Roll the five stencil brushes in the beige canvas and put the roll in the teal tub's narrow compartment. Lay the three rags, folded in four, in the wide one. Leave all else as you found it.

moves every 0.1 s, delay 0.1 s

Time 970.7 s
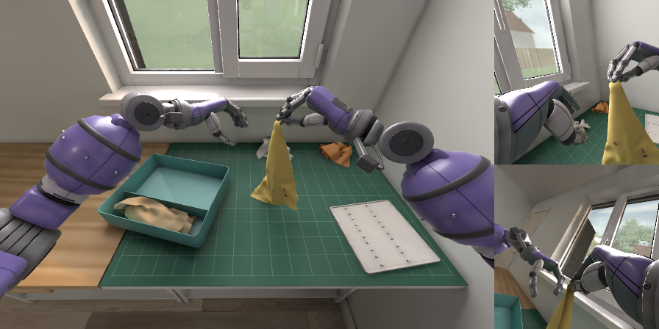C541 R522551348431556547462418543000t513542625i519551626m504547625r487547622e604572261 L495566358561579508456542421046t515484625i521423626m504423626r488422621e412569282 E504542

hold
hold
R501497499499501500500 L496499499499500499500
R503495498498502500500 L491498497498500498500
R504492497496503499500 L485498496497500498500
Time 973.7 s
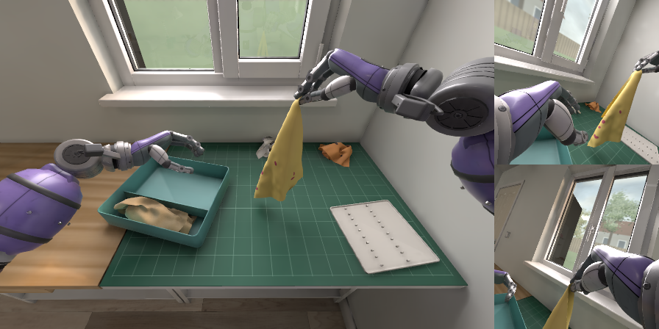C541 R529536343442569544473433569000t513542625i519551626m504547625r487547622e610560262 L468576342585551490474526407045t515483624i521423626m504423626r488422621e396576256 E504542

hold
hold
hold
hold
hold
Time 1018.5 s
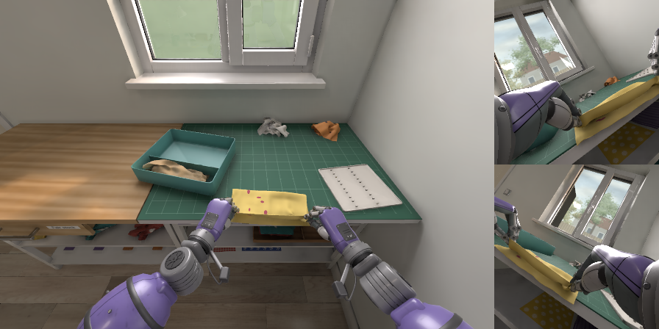C541 R546622328470571564484430570000t513542625i519551625m505547625r487547622e593594213 L491622334531571563482570431000t513456624i522451625m505451626r488453622e418602234 E504542

R500501499
hold
hold
R500500499t503521492 L500500499t506467483i496520490r500499500
Rt503511496i500494498m500502499r500506501 L500499498t504479490i498510495m500503497r499493501
R500499497t502493499i501510501m499518503r499517502 L500499497t502503498i499493500m499490500r499485501
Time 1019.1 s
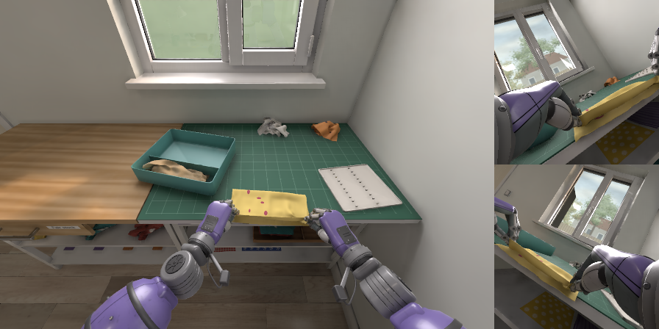C541 R546623327470570565484429569000t513542625i519551625m505547625r487547622e592595211 L491623334532570564482570431000t513456624i522451625m505451626r488453622e419602232 E504542

R500499496t502481499i501518501m500519500r500519500 L500499496t502520501i499481501m499482500r499475502
R500499496i501522499m500519500r500518499 L500499496t502525500i499479500m500479500r500482500
R500498496t500483500i501515499m500511499r501510499 L500498496t501522500i499481499m500485499r501490499
R500498496t500493499i501506499r501507499 L500499496t500509500i499492499m500493500r501496498
R500499496t500497500i500501500m500503500 L500499496t500501500m500499500
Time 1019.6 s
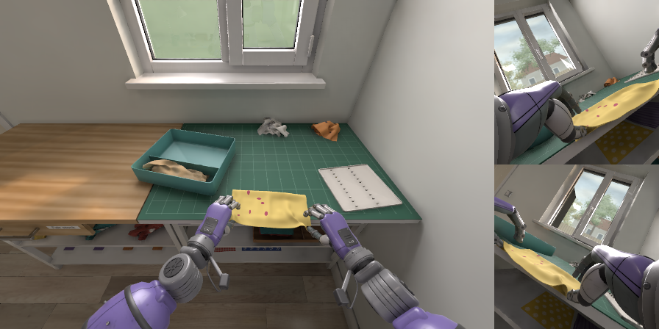C541 R546623325470570565484430569031t515524625i521571625m504570626r487570622e592595210 L491622332532570564482571431033t515478624i521430625m504429625r487429622e419602231 E504542

R500499496 L500499496
R500499496 L500499496
R500499496 L500499496
R499499496 L500498496
R499499497
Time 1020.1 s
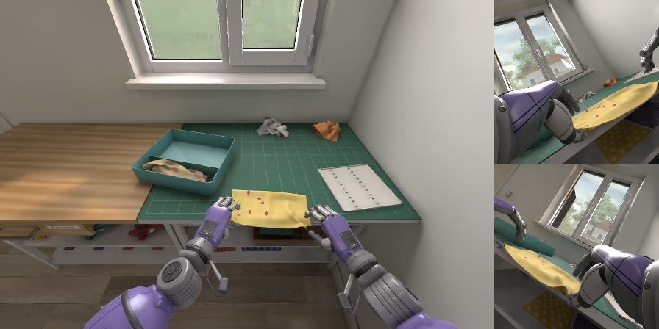C541 R546622323470570565484430569037t515521624i521572625m504573626r488573621e593594207 L491622330531570564482570431036t515479624i521427625m504427625r488427621e418602229 E504542

R500499498 L500500498
L500500499
hold
hold
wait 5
R502499500t500498500i500502500m500502500r500502500 L501500497500499500500t500502500i500499500m500498500r500498500
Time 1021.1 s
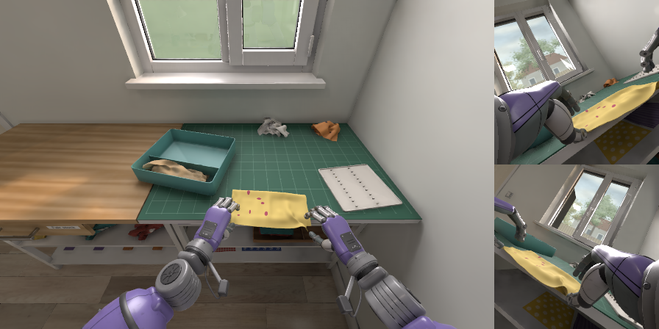C541 R546621322470570565484429569037t515521624i521572625m504573626r488573621e593594207 L491621329531570564482570431036t515479624i521427625m504427625r488427621e418602228 E504542

R503498498 L502499493500498500500
R505496496499499500500 L503499488501497501500
R506494495498498500500 L504498486501497501500
R507493495498497501500 L505499484500497501500
R507494496498498501500 L505498485500497501500e506501486
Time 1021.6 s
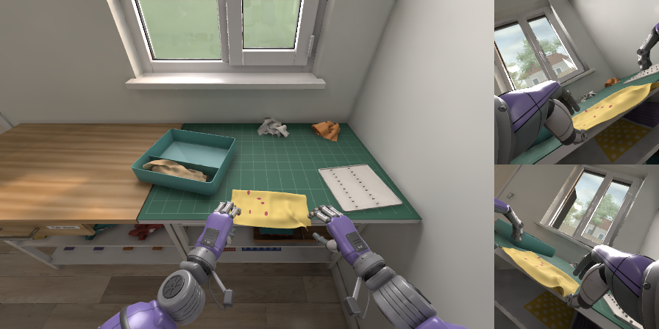C541 R548619320469571563482431570040t515519624i521574625m504575626r488575621e596591206 L492621324528570566484571431040t515481624i521426625m504426625r488425621e421603223 E504542

R507494496498498500500 L505499485500497501500e507501486
R507492497497498500500 L507499486500496501500e510502486
R509490501496497501500 L510500488500496501500
R510489505496496502500 L514501491501496501500
R509488510495495502500 L517502494501495501500
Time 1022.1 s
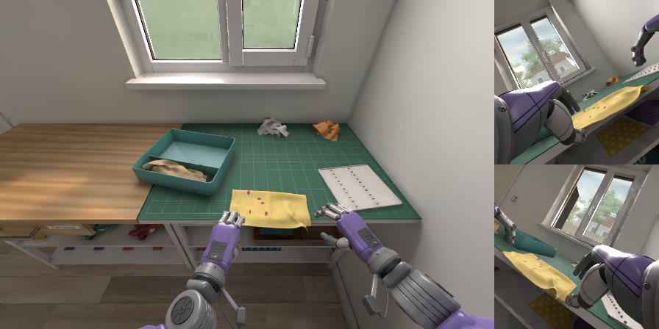C541 R552616319465574558480434573040t515519624i521574625m504575626r488575621e605583208 L495620317523570567487571430040t515481624i521426625m504426625r488425621e426604216 E504542

R510485514494494503500 L520503496501494501500
R501501501500500501500 L499500501500501500500
R501501501
L492499502
hold
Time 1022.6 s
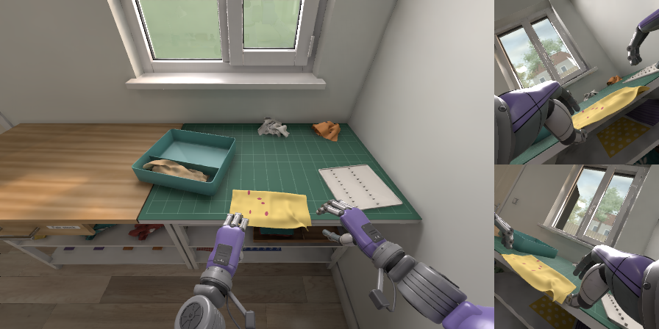C541 R553614320462574556480435573040t515519624i521574625m504575626r488575621e609580211 L498621316521570568488571431040t515481624i521426625m504426625r488425621e431605213 E504542

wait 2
B500502499
B500506497
B500510495
B499515493
B499520492
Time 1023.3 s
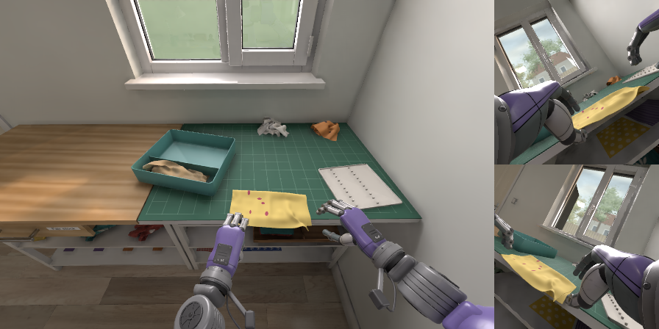C541 R552614320462574556480435573040t515519624i521574625m504575626r488575621e608579211 L497621316521570568488571431040t515481624i521426625m504426625r488425621e429605214 E504542

B499524490
B500527489
B499530487
B499533486
B499536485
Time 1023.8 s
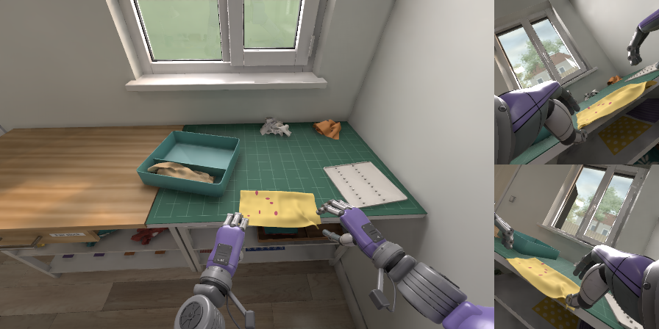C542 R549614319463574556480435573040t515519624i521574625m504575626r488575621e604579210 L493620315522570568488571431040t515481624i521426625m504426625r488425621e425604213 E504542

B499537484
B499539483
B500539483
B500540483
B499538483
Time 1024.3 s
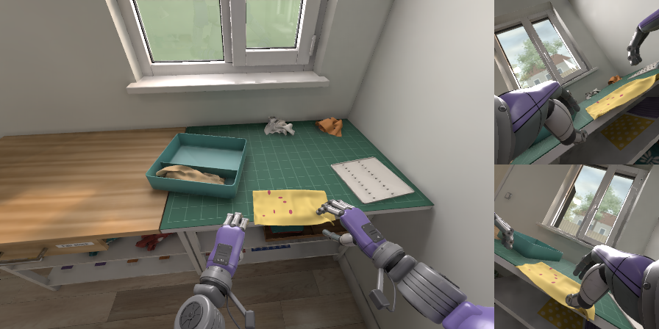C542 R551614321462574556480435573040t515519624i521574625m504575626r488575621e607579212 L496620317521570568488571431040t515481624i521426625m504426625r488425621e429604214 E504542

B499538484
B499536485
B499535485
B499532486
B499529487
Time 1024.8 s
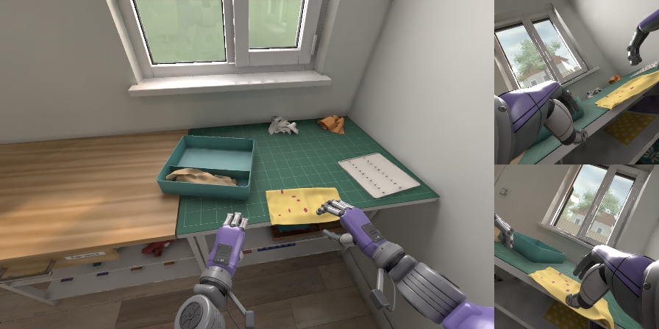C542 R551614320463574556481435573040t515519624i521574625m504575626r488575621e605579210 L495620317522570568487571431040t515481624i521426625m504426625r488425621e427604215 E504542

B500525489
B500522491
B500518492
B499514494
B499509496
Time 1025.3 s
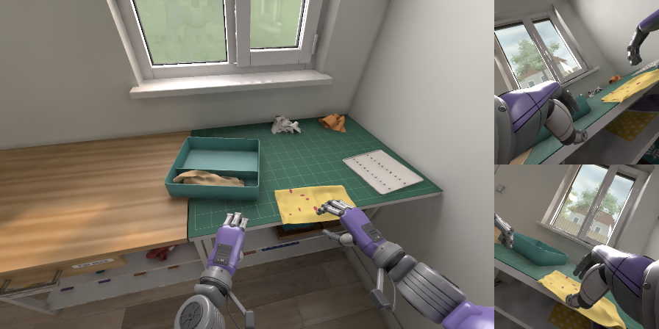C542 R551613320462574556480435573040t515519624i521574625m504575626r488575621e607578211 L496620316521570568488571431040t515481624i521426625m504426625r488425621e429604213 E504542

B500504498
hold
hold
hold
hold
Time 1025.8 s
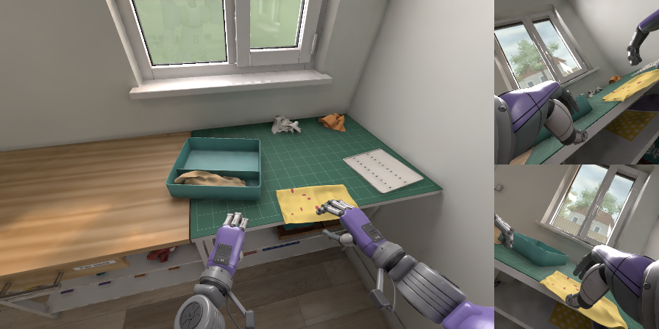C542 R552615319462574556480435573040t515519624i521574625m504575626r488575621e607580210 L496621315521570568488571431040t515481624i521426625m504426625r488425621e429605212 E504542

E496501
E480505
E460510
E449513
E457510
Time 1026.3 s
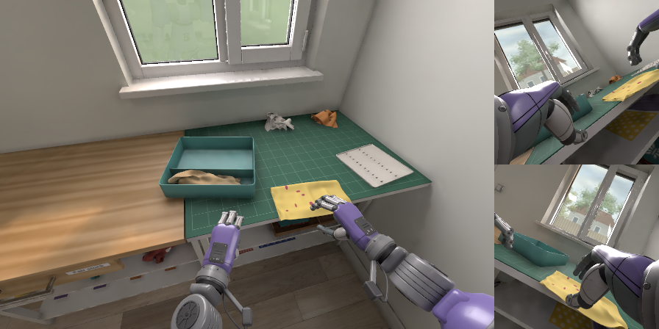C543 R548615321460574554477435572040t515519624i521574625m504575626r488575621e608580214 L493621315519570569491571430040t515481624i521426625m504426625r488425621e429605210 E501543

hold
hold
hold
hold
hold
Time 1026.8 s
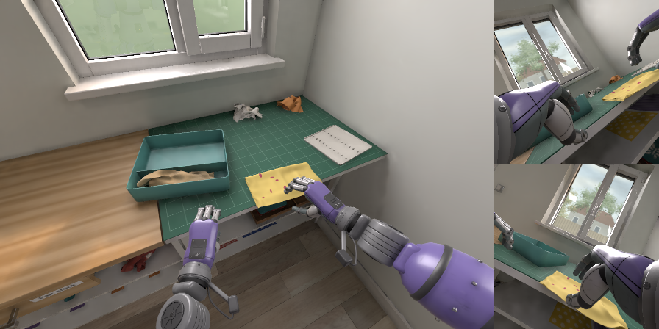C544 R531612327452574547465435568040t515519624i521574625m504575626r488575621e608577232 L477619311507570571503571430040t515481624i521426625m504426625r488425621e433603197 E492545

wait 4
Re502497502
hold
hold
R498501500500502499500e501499503 L500498499499500499500
R495503499501504499500e498502502 L499495498
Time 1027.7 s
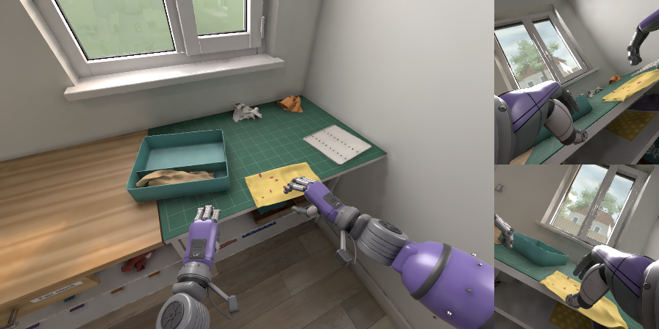C544 R531613327452574546465435568040t515519624i521574625m504575626r488575621e609577233 L477619311507570571503571430040t515481624i521426625m504426625r488425621e433603197 E492545

R491505499502506498500e493509498 L498491498498500498500
R489506499501508497500e488515496 L497488497497500497500
R488507498501509497500e485518495 L497487497496500497500
R488506498502509497500 L497488496496500497500
R488506498502509497500 L497488496496500497500
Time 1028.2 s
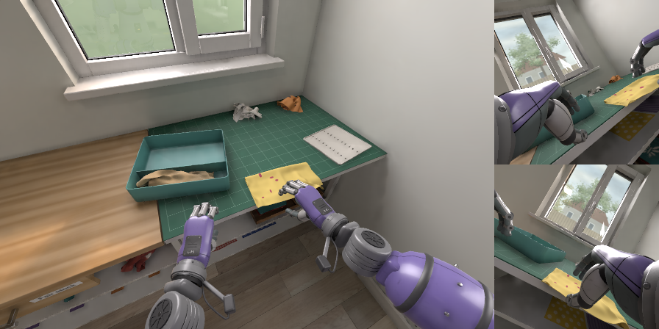C544 R526615327461575554471435570040t515519624i521574625m504575626r488575621e605582232 L476613310510573568506567426040t515481624i521426625m504426625r488425621e429602198 E492545

R487506499502509497500 L497487496497500497500
R488507499501508497500 L497487497497500497500
R488507499501508497500 L497487497497500497500
R488507499502509497500 L497488497497500497500
R488507499502509497500 L497488497496500497500
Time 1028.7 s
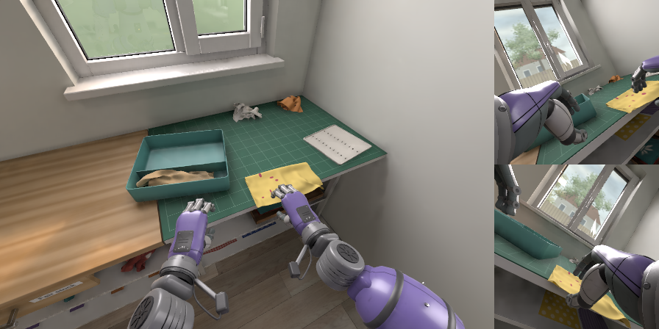C544 R520618326474575561479434572040t515519624i521574625m504575626r488575621e594591228 L475607308514576563510562422040t515481624i521426625m504426625r488425621e425601200 E492545

R488507498502509496500 L497487497496500497500
R489506500501509497500 L496487499497501497500
R490506501501509498500 L495487501497501495500
R491505503500508499500e476510498 L493486502497502493500
R492504504500508499500e478508500 L492485504497503492500
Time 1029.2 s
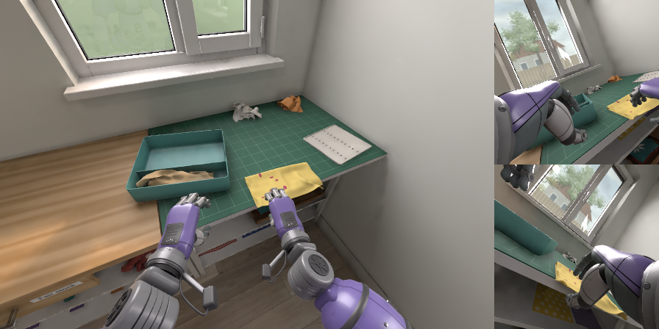C544 R515622327488574566487433573040t515519624i521574625m504575626r488575621e578600223 L473600307520579558513556419040t515481624i521426625m504426625r488425621e420600203 E492545

R493503505500508500500 L491484506497503492500
R493504505500508500500 L491485507497503492500
R493504505500508500500 L491484507497503492500
R493503505500508500500e479506503 L491484507497503492500
R493503505500508500500e483505506 L491485508497503491500
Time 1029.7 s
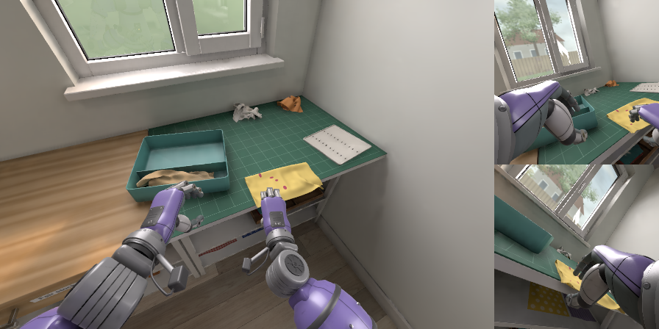C544 R512624329498574567498433574040t515519624i521574625m504575626r488575621e566605223 L469592310535578552516550415040t515481624i521426625m504426625r488425621e411596210 E492545

R493504505500508500500e484504508 L491485507497504491500
R494503505500508500500e485504509 L491485507497503492500
R495502504500506500500e489502509 L493488506498502494500
R496501503500505500500e493501508 L495491504498502495500
L497495502
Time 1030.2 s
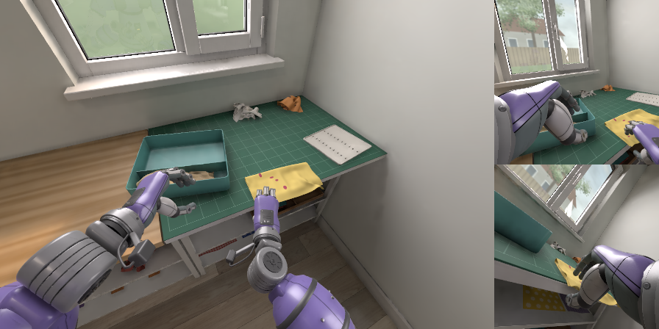C544 R509625332507574567508433574040t515519624i521574625m504575626r488575621e558606227 L466585313548575546518543412040t515481624i521426625m504426625r488425621e401589216 E492545

R499501500
hold
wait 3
L501501500
hold
hold
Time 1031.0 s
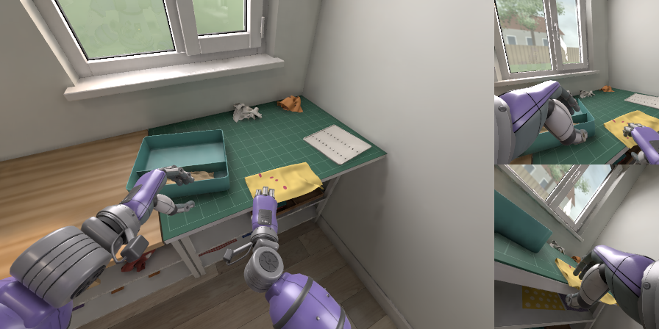C544 R509626332508574566509433574040t515519624i521574625m504575626r488575621e557607228 L465585313549574545518542411040t515481624i521426625m504426625r488425621e400588217 E492545

hold
R500500502e503500504
R501500503e506500508
R501500505e507499510 L500500500
R501500506e506499511
R501499507
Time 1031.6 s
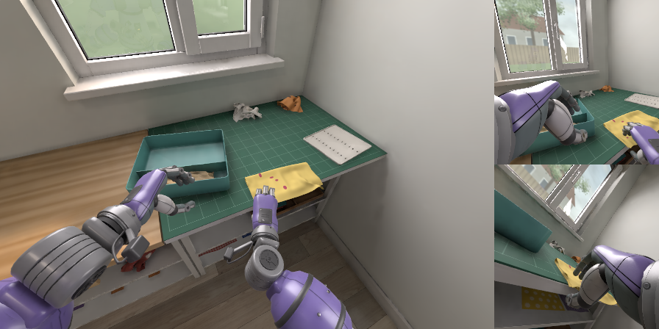C544 R509625333508574566509433574040t515519624i521574625m504575626r488575621e559606231 L465585313549574545518542411040t515481624i521426625m504426625r488425621e400588216 E492545

R501499506
R501497504499500500500
R501496503498500500500
R500495502498500500500
R500495501498500500500
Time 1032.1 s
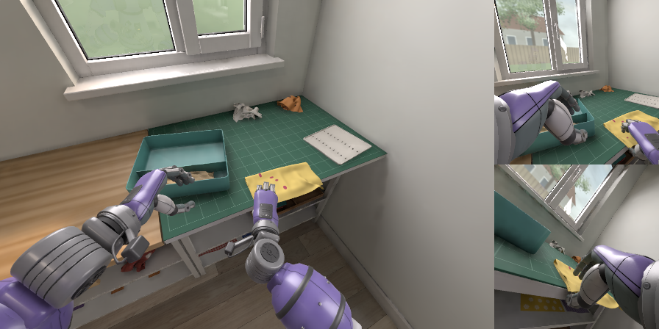C544 R510624335508575565509434575040t515519624i521574625m504575626r488575621e560606234 L465585313549574545518542411040t515481624i521426625m504426625r488425621e400588216 E492545

R500495501497500501500
R500495501497500501500
R500495501497500500500
R500496501497500500500
R500496502497500500500
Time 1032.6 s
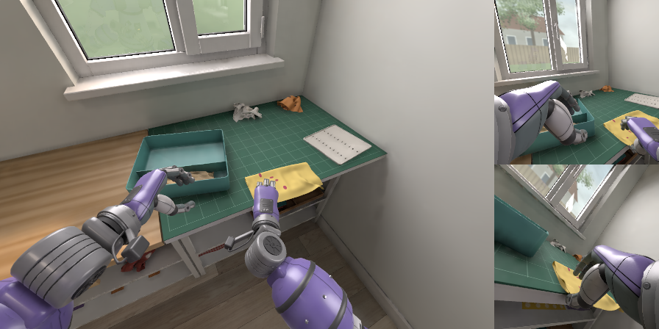C544 R510622336507578562509438578040t515519624i521574625m504575626r488575621e559606235 L465585313549574545518542411040t515481624i521426625m504426625r488425621e400588216 E492545

R500497503497500500500
R500497503496500501500
R501497503496500501500
R501498503496500500500
R501499504497500500500
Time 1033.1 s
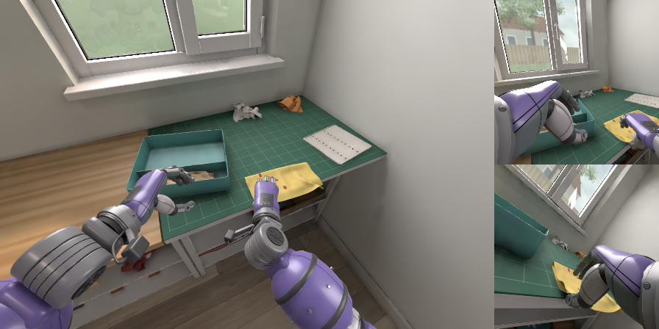C544 R510620337506582557509443582040t515519624i521574625m504575626r488575621e559606237 L465585313549574545518542411040t515481624i521426625m504426625r488425621e400588216 E492545

R500499504497500501500
R500500504496500501500
R500500503496500500500
R500500503497500500500
R500500504497500500500
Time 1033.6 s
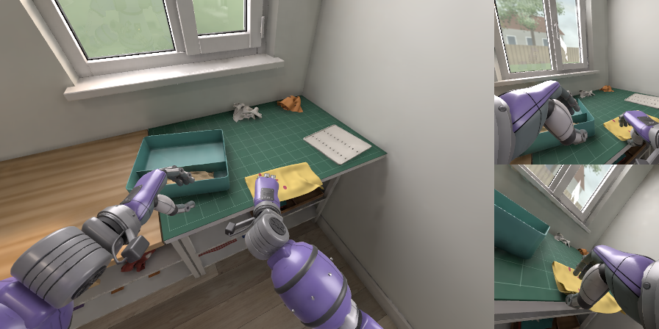C544 R510620339506586551510449585041t515519625i521574625m504575626r488575621e558606240 L465585313549574545518542411040t515481624i521426625m504426625r488425621e400588216 E492545

R501501505497500500500
R501501504497500501500t501503499
hold
R500500502
Rt501506500
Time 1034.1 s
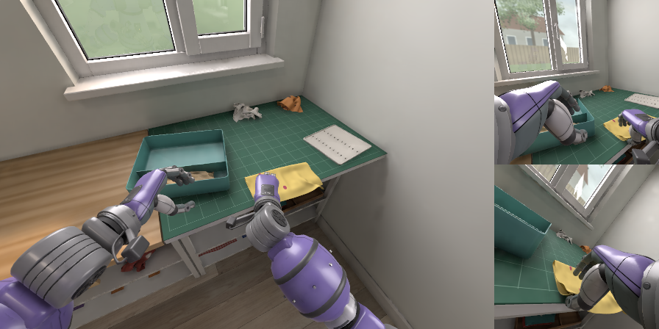C544 R510621340505588547510453588044t514516624i521574625m504575626r488575621e557606243 L465585313549574545518542411040t515481624i521426625m504426625r488425621e400588217 E492545

Rt502507500
Rt502508500
hold
R500500502499500500500t502509499
Rt502510499
R500500502498500500500t503510499
R500500503496500500500
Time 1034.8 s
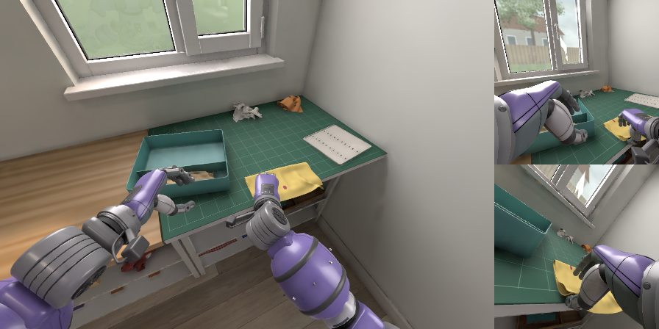C544 R510621340505589545510455589043t514516625i521574625m504575626r488575621e557606243 L465585313549574545518542411040t515481624i521426625m504426625r488425621e400588217 E492545

R499500504495500501500t503510499e502497511
R499500503496501501500t503511499e505496513
R500499503496501501500
R500499503496500501500t504512498e504497512
R499499503497500501500e503497510
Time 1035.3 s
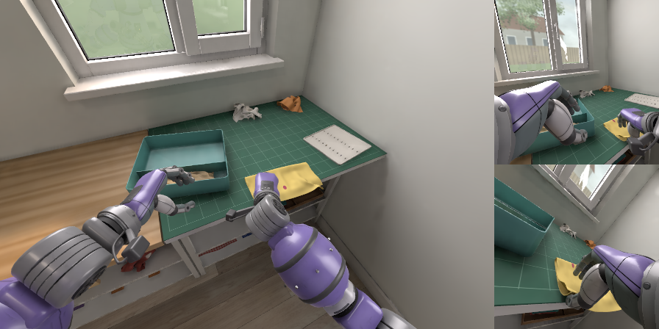C544 R510621340504593536511463592042t514518625i521574625m504575626r488575621e558605248 L465585313549574545518542411040t515481624i521426625m504426625r488425621e400588217 E492545

R499499503498500500500
hold
Rt505512498
R500498502
hold
Rt503508499i500498500m500496499r500498500
R499499501499501501500t501503499i500495500m500494499r500496500
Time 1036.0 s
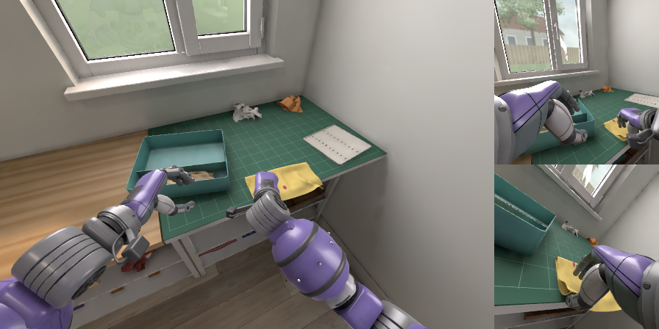C544 R510622340505594533510466594042t514518624i521574625m504575626r488575621e559604251 L465585313549574545518542411040t515481624i521426625m504426625r488425621e400588217 E492545

R499499500498501501500t501502500r500496500
R499500499497500501500i500495500m500495500r500496500
R499501498496500501500t501501500i500495500m500496500r500496500
R499502497496500501500t501500500m500496500r500496500
R500502497496500500500i500495500m500496500r500496500
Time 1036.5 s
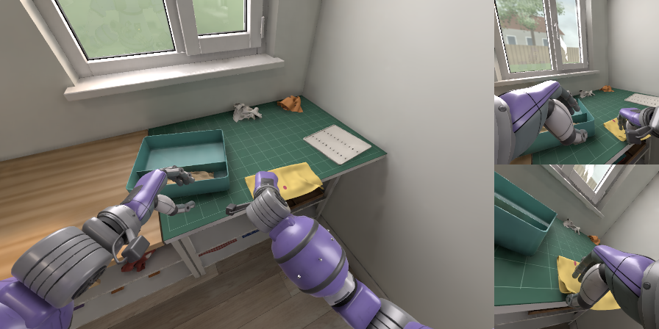C544 R509622340503596529511471595032t515519624i521567625m504566625r488569621e558604251 L465585313549574545518542411040t515481624i521426625m504426625r488425621e400588216 E492545

R500502496496500500500i500495500m500496500r500496500
R500501497496500500500i500495500m500496500r500496500
R499502497496500501500i500495500m500496500r500496500
R499501498497500501500i500495500m500496500r500496500
R500501498i500495500m500496500r500496500
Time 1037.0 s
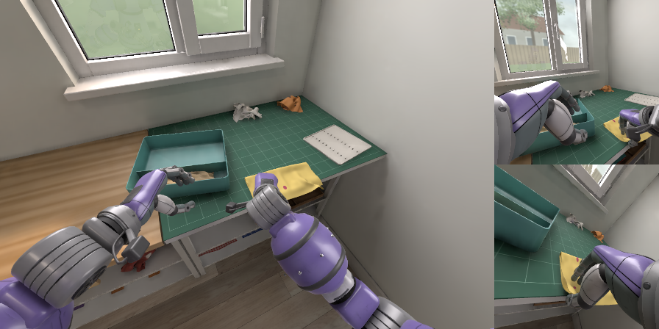C544 R509623338502598522511478597026t515519624i521559625m504560625r488562621e557603252 L465585313549574545518542411040t515481624i521426625m504426625r488425621e400588216 E492545

Ri500495500m500496500r500496500
Ri500495500m500496500r500496500
Ri500495500m500496500r500496500
Ri500494499m500495500r500496500
Ri500494499m500495500r500496500
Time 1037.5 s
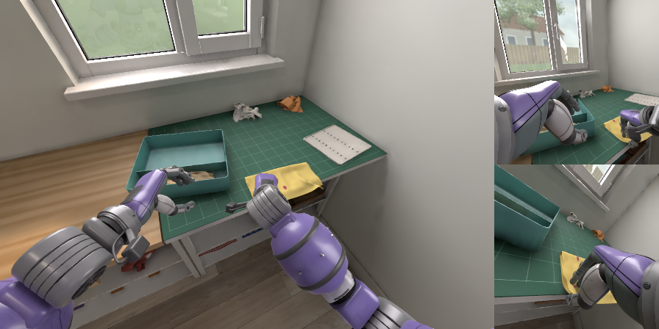C544 R509623337502598521511479597019t515519624i521552626m504554625r488556621e557604252 L465585313549574545518542411040t515481624i521426625m504426625r488425621e400588216 E492545

Rm500495500r500496500
Rm500495500r500496500
Rt501510499m500500499r500494500
Rt501517497i499495498m500499498
Rt502522496i499492497m500497498
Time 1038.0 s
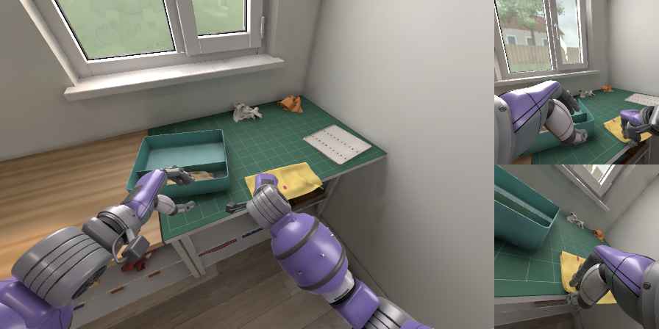C544 R509623337502598521511479597009t515523624i521547624m504548625r488549622e557604252 L465585313549574545518542411040t515481624i521426625m504426625r488425621e400588216 E492545

Rt501517496i499492496m500495498
Ri499491496m500495499
Rt501514496m501495499
Rt501514496
Rt502515496
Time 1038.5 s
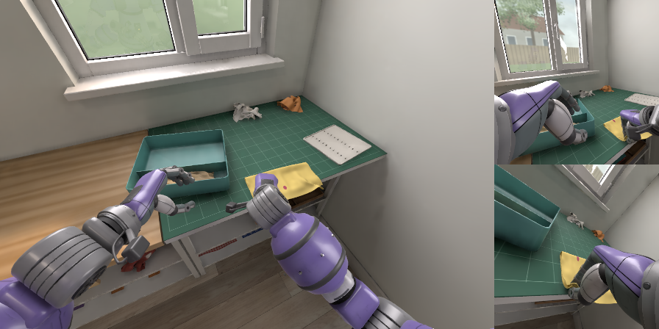C544 R509623337502598521511479597000t515531623i518546624m504546625r488547621e557604252 L465585313549574545518542411040t515481624i521426625m504426625r488425621e400588216 E492545

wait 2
R500498500t502516495
R500496501500499500500
R500492501500498501500
R501489501501498502500
R501487501501498502500
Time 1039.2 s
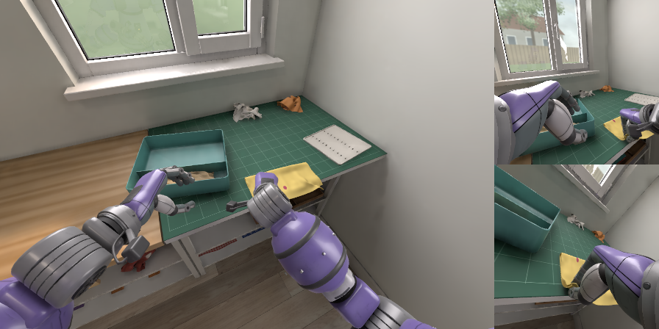C544 R509621338502598521510479597000t515531624i518546624m505546625r488547621e557603252 L465585313549574545518542411040t515481624i521426625m504426625r488425621e400588216 E492545

R501488501501498502500
R501488502501498502500
R501487502502497502500
R501487502502497502500
R500489501501498502500
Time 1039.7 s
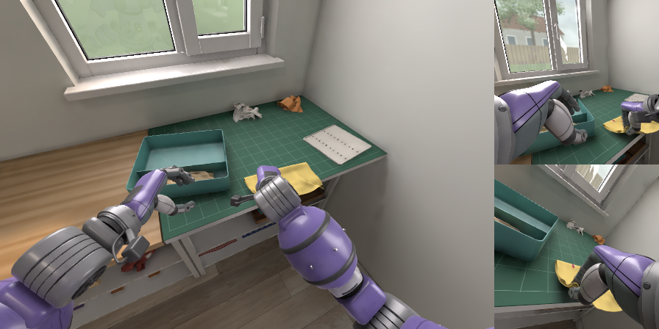C544 R510615338497597523507477597000t515532624i518546624m505546625r488547621e559603254 L465585313549574545518542411040t515481624i521426625m504426625r488425621e400588216 E492545

R500491501
R500494500500499501500
R500497500
hold
hold
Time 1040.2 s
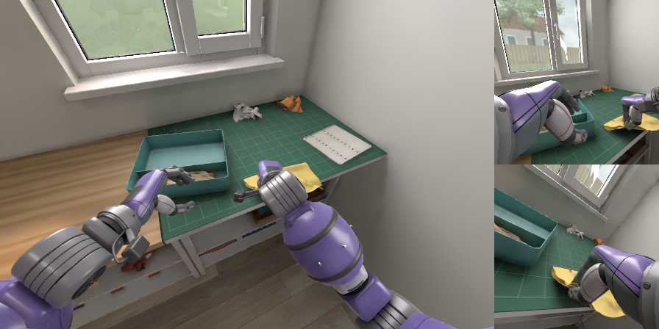C544 R510611339494597524505476597000t515532624i518546624m505546625r488547621e560602255 L465585313549574545518542411040t515481624i521426625m504426625r488425621e400588216 E492545

R500499500 Lt500501500i500499500m500499500r500499500
R501496502500498501500 L501499502500500499500t500503500i500497500m500498500r500498500
R501493504501497502500 L501498504499501497500m500498500
R503489507501496503500 L502497506499502495500
R503485509501495504500 L502497508498502495500
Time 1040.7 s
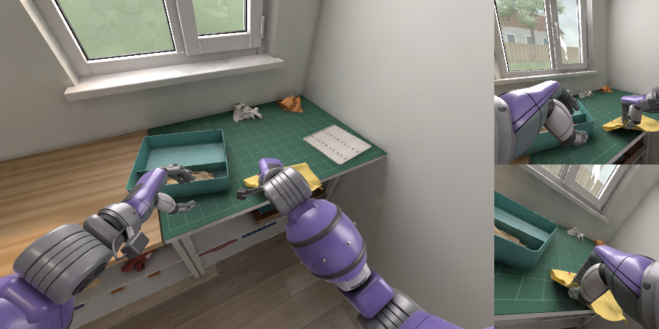C544 R510609340492597525503475597000t515532624i518546624m505546625r488547621e561602255 L466584314552573544518541411044t515483624i521424625m504424625r488423621e400588217 E492545

R504483510501494505500e512493512 L502497509498502494500
R503483510500493505500 L503496510498502494500
R504482511500493505500 L503495510498502494500
R503482511501493505500 L503495510498502494500
R504483510501494506500 L502496510498502494500
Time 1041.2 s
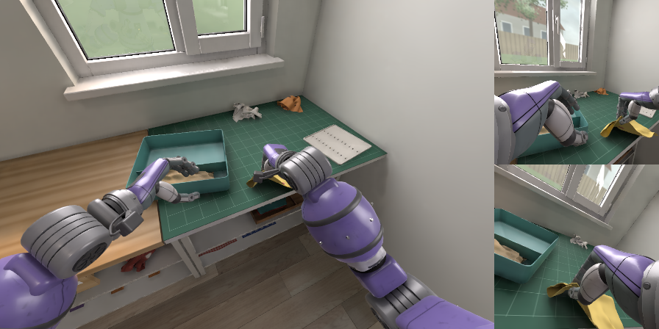C544 R511600345481595524494474596000t515532624i518546624m505546625r488547621e566598261 L468582319561569539519536409045t515483624i521423625m504423625r488423621e399587222 E492545

R504484509501494505500 L502497510498502494500e497496510
R504484510501494505500 L502498511498502494500e498496510
R504484511500494505500 L502498512498501493500e501498510
R503484510500495505500 L503499513497500492500
R504484510500495505500 L503500514497499492500
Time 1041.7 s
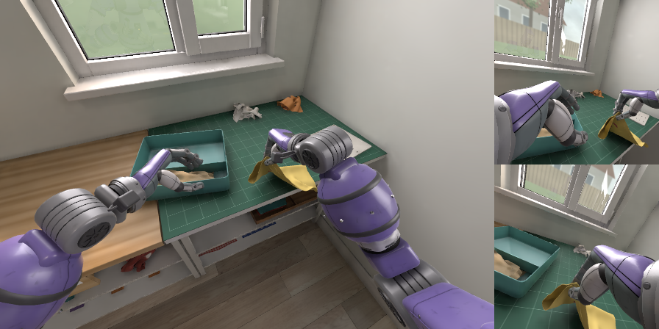C544 R513591350470593522486472595000t515532624i518546624m505546625r488547621e570594266 L469580324570563535520530407045t515483624i521423625m504423625r488423621e399586228 E492545

R503484510501495505500 L503501515497499492500
R504484510501495505500 L503502516497498492500
R503485510500496504500 L502503516496498492500
R504485510500496505500 L502502516496498492500
R503485510500496505500 L502502516497498492500
